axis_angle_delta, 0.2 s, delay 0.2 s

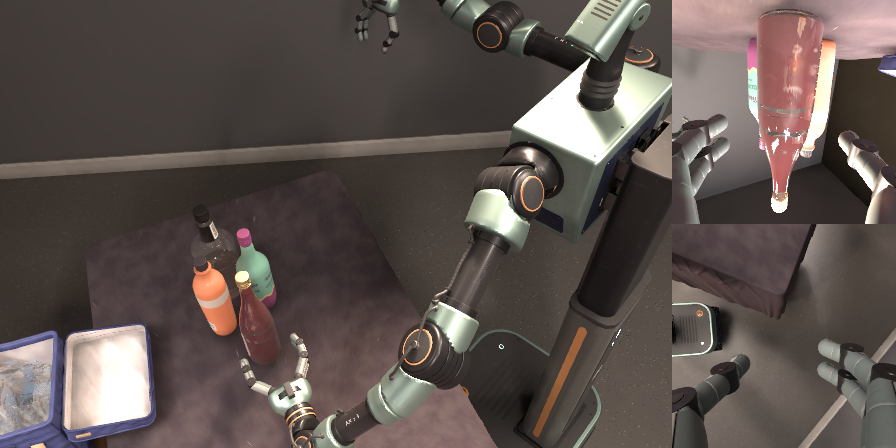R 711 -109 382, 10 29 -95, 99 -2 10, 62, tips 0 -40 145, 12 39 147, -12 39 147. L 345 653 115, 94 -34 0, 34 94 0, 102, tips 0 60 146, 12 -59 146, -12 -59 146. Camera -261 962 1235, 50 -45 -74, -72 -69 -7

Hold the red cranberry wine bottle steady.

right position: 0.0 -0.1 0.0; rotation: 0.10 0.29 -0.95 48.0; gripper: 6.2; thumb: 0.0 0.0 0.1; index: 0.0 -0.1 0.0; middle: 0.0 -0.1 0.0
left position: 6.1 -2.3 -0.9; gripper: 10.2; thumb: 0.0 0.0 0.0; index: 0.0 -0.1 0.1; middle: 0.0 -0.1 0.1
